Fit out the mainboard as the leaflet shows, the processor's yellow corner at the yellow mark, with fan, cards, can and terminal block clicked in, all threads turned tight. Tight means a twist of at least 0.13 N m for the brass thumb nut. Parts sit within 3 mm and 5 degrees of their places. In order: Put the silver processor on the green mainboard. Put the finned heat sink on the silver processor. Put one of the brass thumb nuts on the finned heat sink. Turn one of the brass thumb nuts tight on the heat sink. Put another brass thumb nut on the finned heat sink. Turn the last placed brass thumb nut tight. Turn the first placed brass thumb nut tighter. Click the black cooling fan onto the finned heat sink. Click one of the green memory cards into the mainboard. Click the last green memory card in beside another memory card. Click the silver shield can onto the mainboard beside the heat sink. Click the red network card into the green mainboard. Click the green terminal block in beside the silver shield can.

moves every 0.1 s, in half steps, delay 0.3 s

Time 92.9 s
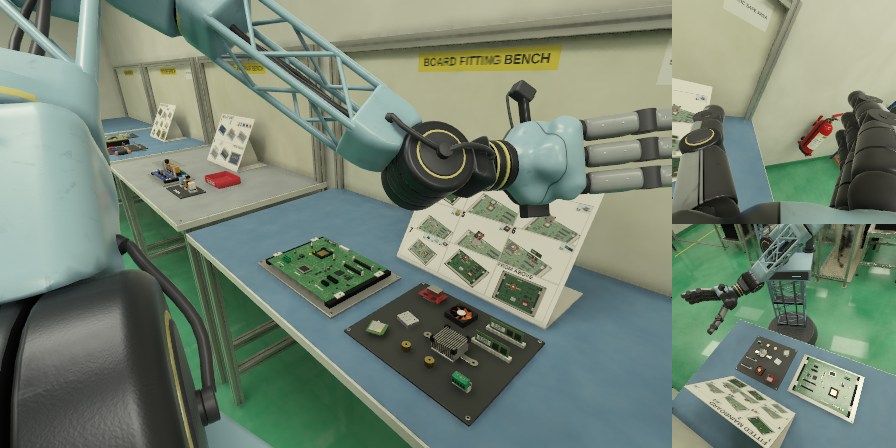C525 R592535366597507523524459412152t500408676i530590678m500590678r470590678e430465365

hold
B500500502
B500500507
B500500515
B500500523
R498500501 B500500530
B500500537
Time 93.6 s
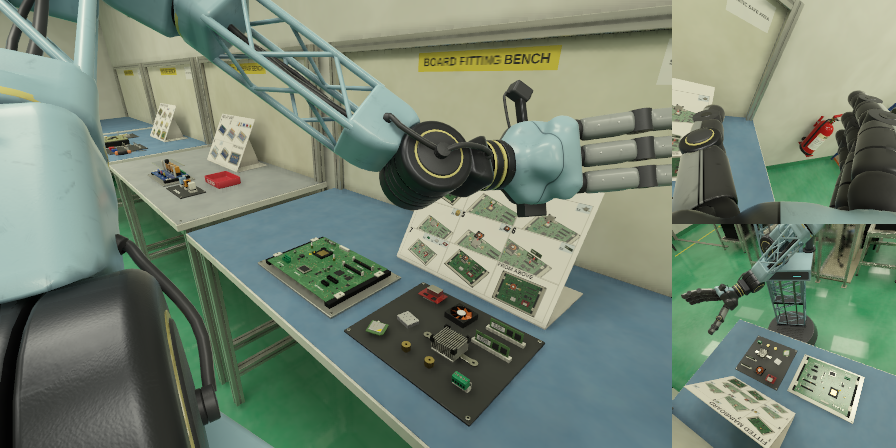C525 R590535369597507525525459412152t500408676i530590678m500590678r470590678e428465365

B500500544
R498500501 B500500550
B500500556
B500500562
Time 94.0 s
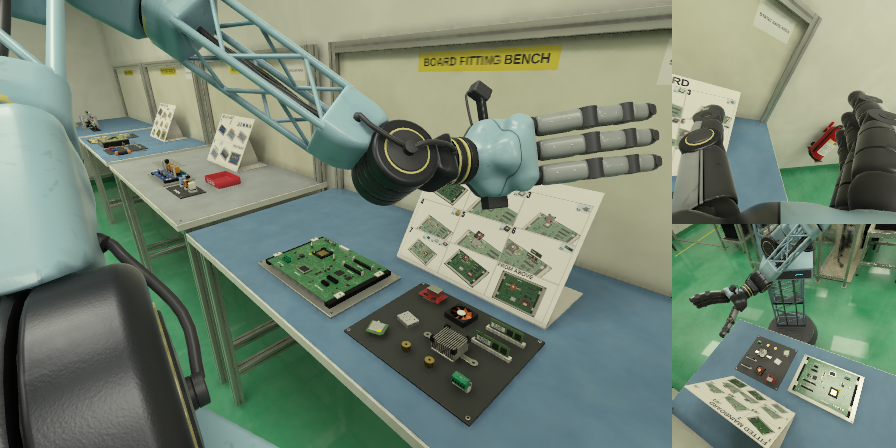C525 R578535381594507535534459415152t500408676i530590678m500590678r470590678e417465361

B500500567
B500500571
R500498500 B500500575
B500500578
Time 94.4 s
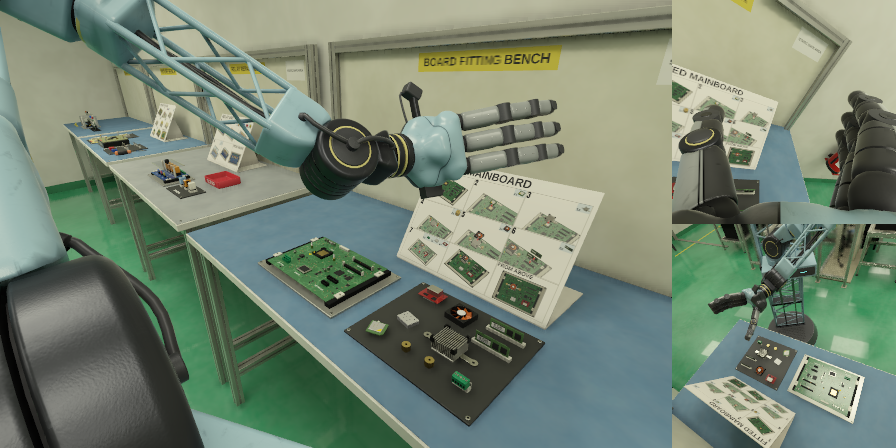C525 R554535400586507550548459423152t500408676i530590678m500590678r470590678e400465352

R498500501 B500500581
B500500583
B500500584
B500500584
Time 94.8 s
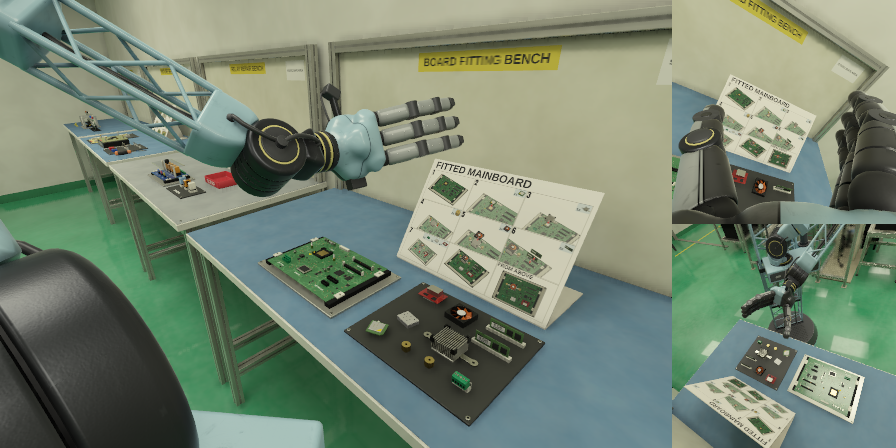C525 R520535417573507568564459435152t500408676i530590678m500590678r470590678e380465336

B500500584
B500500583
B500500581
B500500578
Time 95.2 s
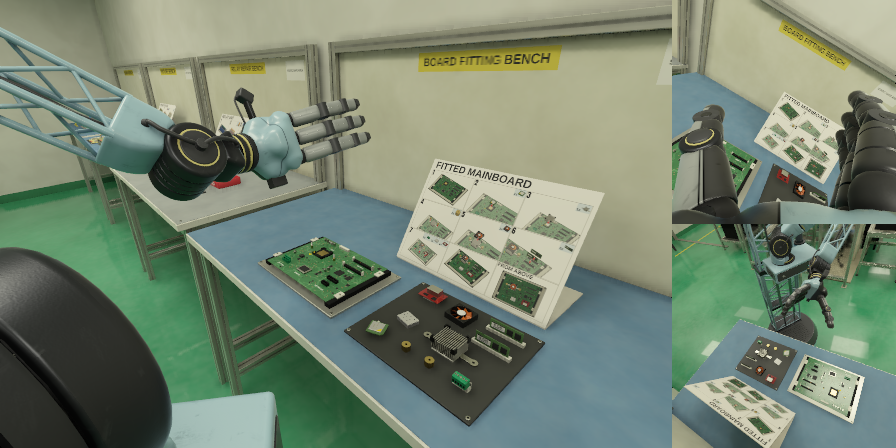C525 R480535427555507583578459452152t500408676i530590678m500590678r470590678e363465315

B500500575
B500500572
R502500499 B500500568
B500500563
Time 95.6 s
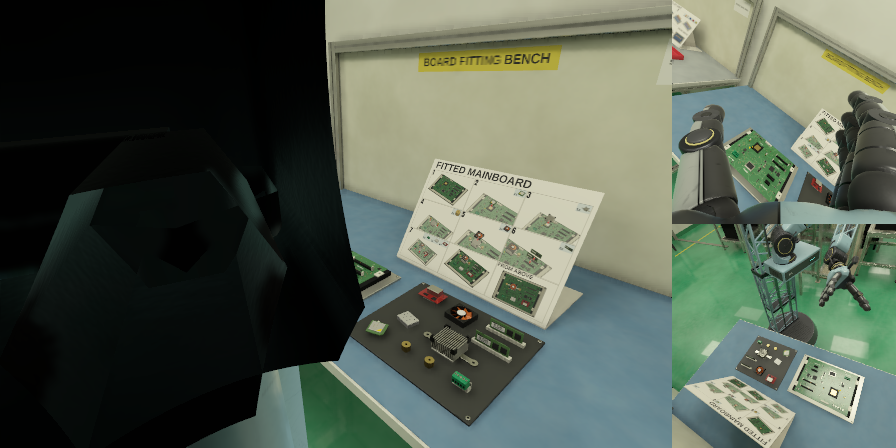C525 R441535427535507593586459471152t500408676i530590678m500590678r470590678e353465291

B500500557
R503500501 B500500551
B500500545
B500500538
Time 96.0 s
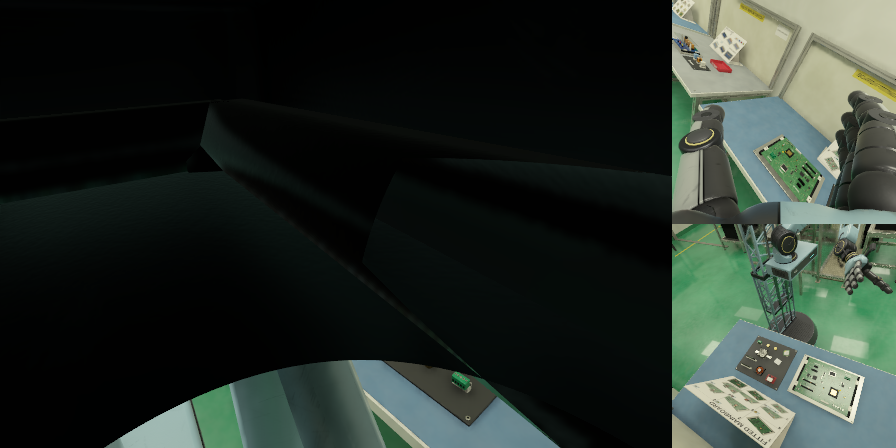C525 R411535420517507598590459487152t500408676i530590678m500590678r470590678e348465271

B500500531
R503500501 B500500524
B500500516
R504500503 B500500508
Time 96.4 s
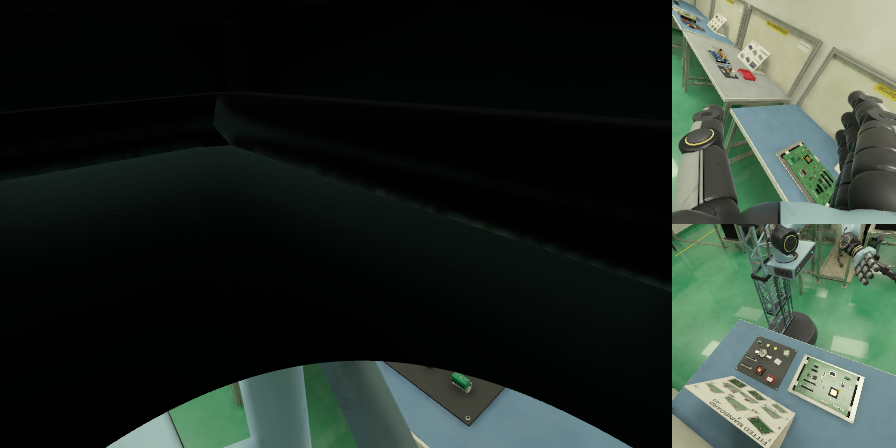C525 R393535414506507600591459497152t500408676i530590678m500590678r470590678e347465259

B504500502
B513500500
B526500500
B540500500
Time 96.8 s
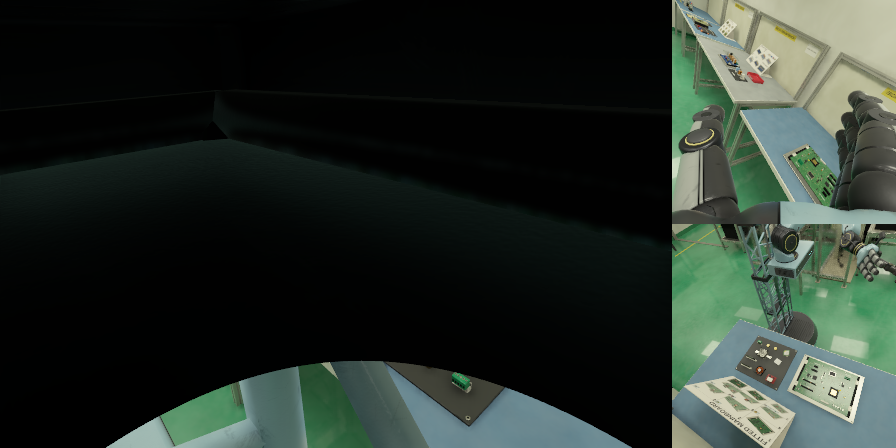C525 R388535412503507600591459500152t500408676i530590678m500590678r470590678e347465256

B551500500
B559500500
B564500500
B566500500
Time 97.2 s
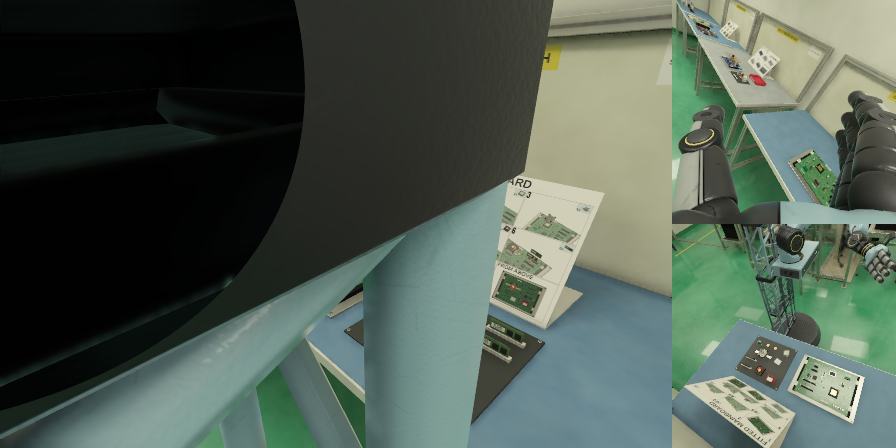C525 R378535423503507600591459500152t500408676i530590678m500590678r470590678e337465267

B566500501
B562500501
B555500501
B544500500
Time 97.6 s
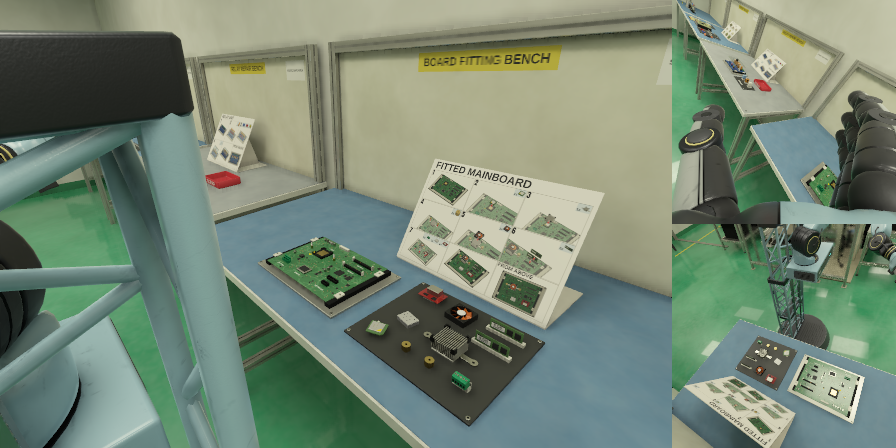C525 R361535443503507600591459500152t500408676i530590678m500590678r470590678e320465287

B532500500
B519500500
B507500498
B501500493
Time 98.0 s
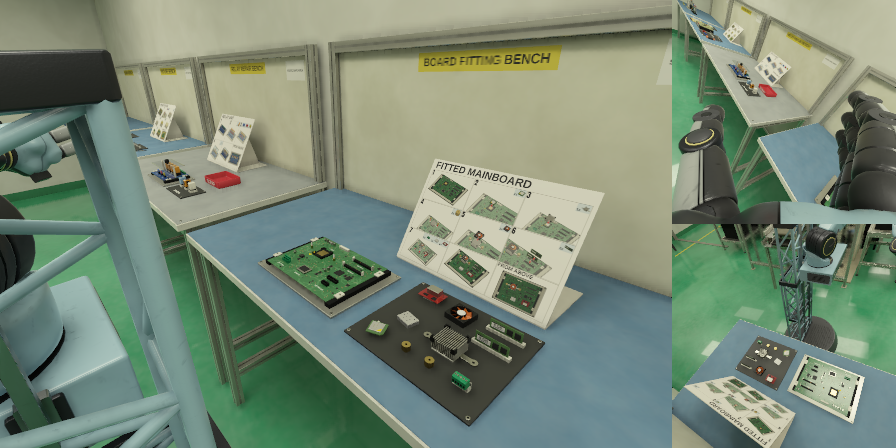C525 R348536457503507600591459500152t500408676i530590678m500590678r470590678e307465301

B499500484
B500500475
R502500504 B500500466
B500500458
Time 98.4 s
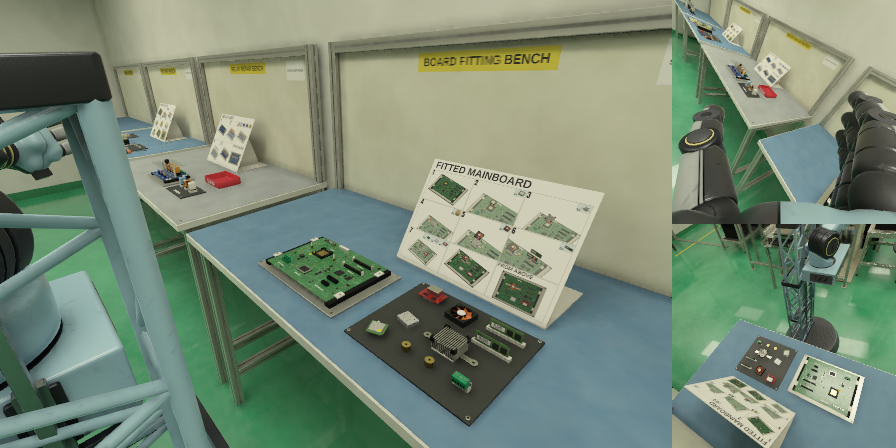C525 R350535460505507600591459498152t500408676i530590678m500590678r470590678e306465305

R503500501 B499500450
B499500443
B500500437
R503500501 B500500431
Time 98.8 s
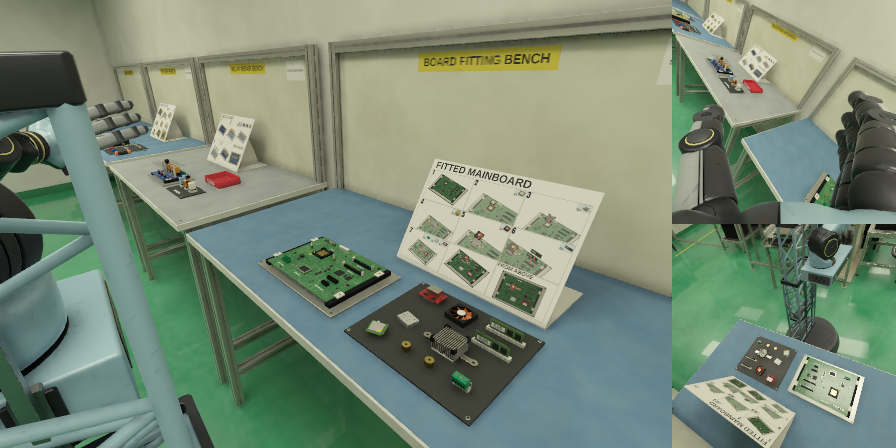C525 R368535467516507598590459488152t500408676i530590678m500590678r470590678e307465318

R503500501 B500500427
B500500423
B500500420
B500500418
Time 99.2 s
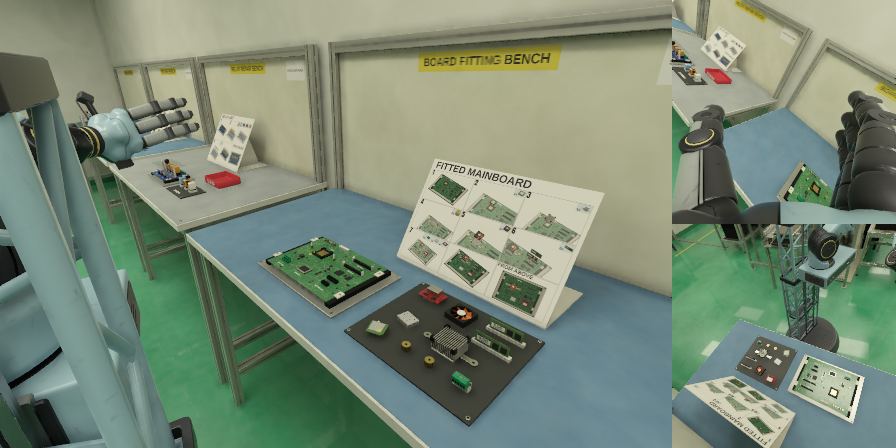C525 R401535474535507594586459471152t500408676i530590678m500590678r470590678e312465339

B500500418
B500500418
B500500419
B500500422
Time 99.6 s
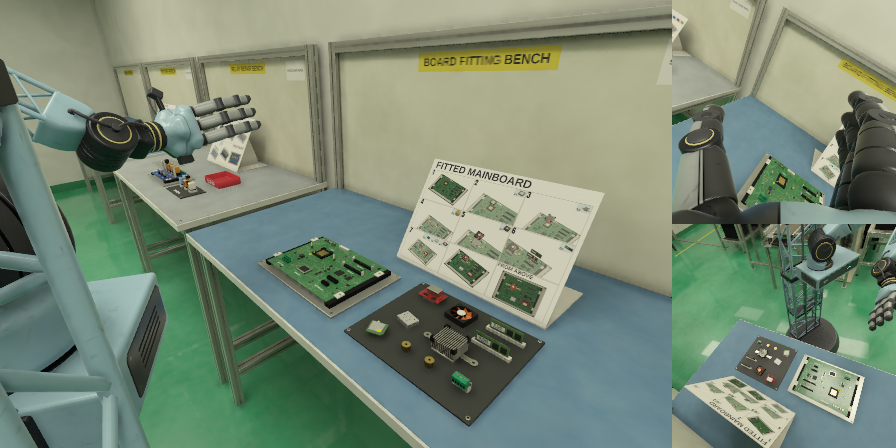C525 R440535473555507583578459452152t500408676i530590678m500590678r470590678e323464363

B500500426
B500500430
B500500435
B500500441
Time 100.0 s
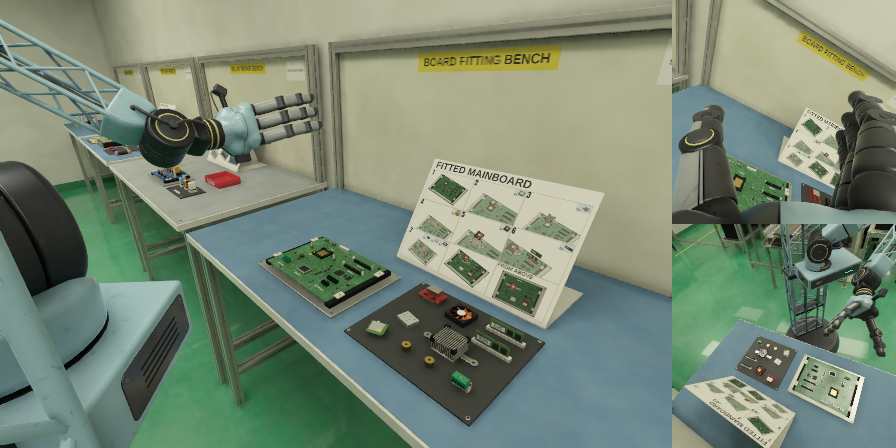C525 R478535464572507569565459436152t500408676i530590678m500590678r470590678e339464382

B500500448
B500500456
R498500501 B500500465
B500500473
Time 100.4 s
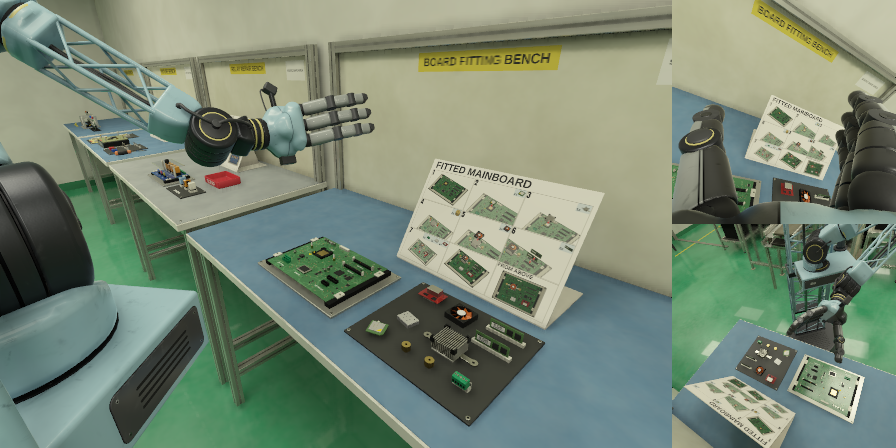C525 R505535452583507556553459426152t500408676i530590678m500590678r470590678e354464395

B500500482
R498500501 B500500490
hold
hold
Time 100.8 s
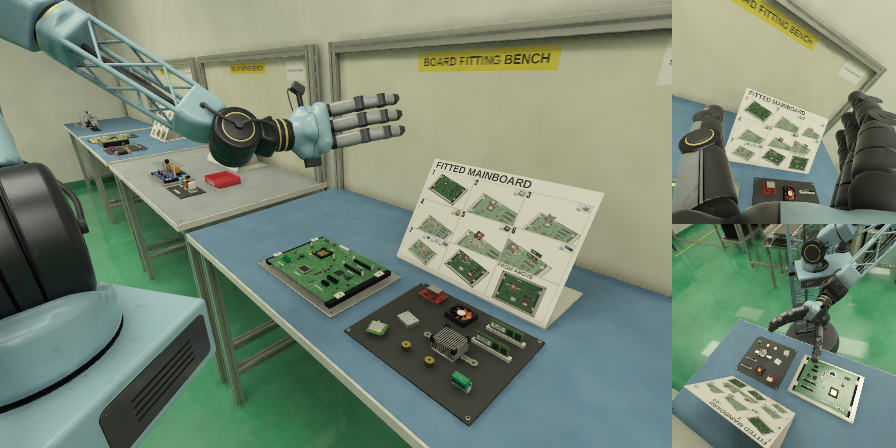C525 R516535444587507548547459422152t500408676i530590678m500590678r470590678e362465400

hold
R503504496499502503500
R504510494498502505500t500504500i500496500m500496500r500496500
R506514493497502508500t500507500i500493500m500493500r500493500
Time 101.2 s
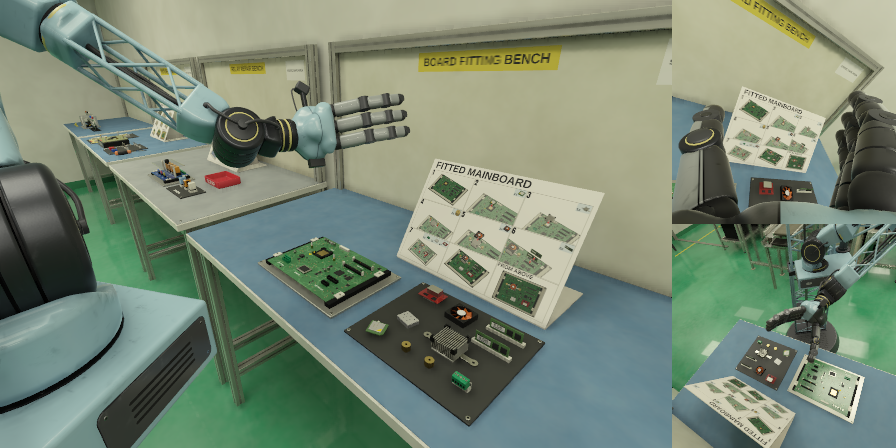C525 R517535444588507548546459421152t500408676i530590678m500590678r470590678e362465400

R506516490495504509500t500510500i500490500m500490500r500490500
R506518490494506510500t500510499i500490499m500490499r500490499
R506520488494506512500t500509499i500489499m500489499r500489499
R507524486494506516500t500508500i500489500m500489500r500489500
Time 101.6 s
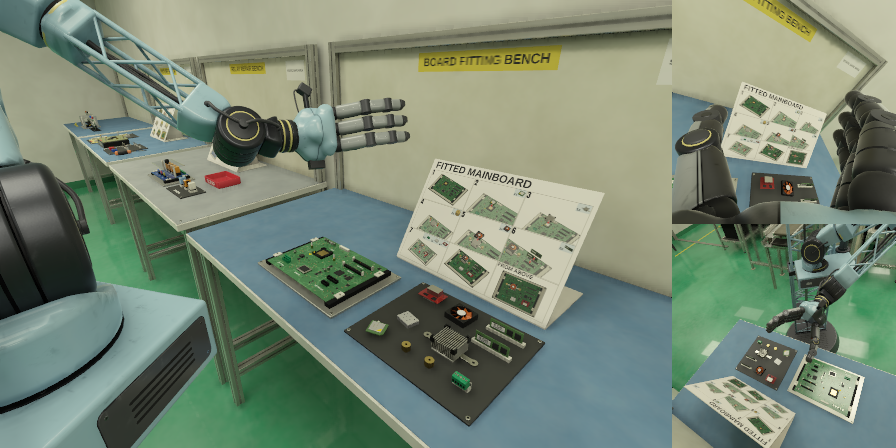C525 R518538442588512546547460421146t500414676i530583679m500583679r470583679e364462399

R509528482493506519500t500507500i500489500m500489500r500489500
R510530480492508520500t500507500i500489500m500489500r500489500
R508532479492508520500t500507500i500489500m500489500r500489500
R506532480492508521500t500507499i500489500m500489500r500489500
